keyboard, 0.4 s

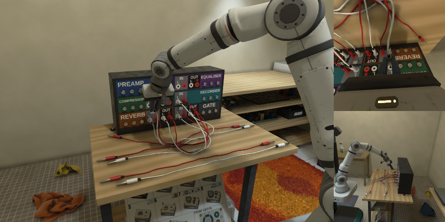R -53 291 812, -20 84 50, -93 -1 -36, 12. Base. Camera 422, 0 35 94, 100 1 0

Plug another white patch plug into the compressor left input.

> w1 x12
